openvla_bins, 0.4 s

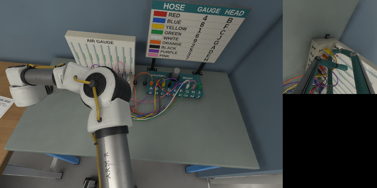R -342 -97 769, 22 -34 91, 23 -89 -39, 44, tips 0 53 154, 14 8 200, -14 8 200. Base. Camera 692, 6 -53 -84

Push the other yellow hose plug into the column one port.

126 127 105 125 127 128 65 128 128 128 128 128 128 128 128 128 128 128 128
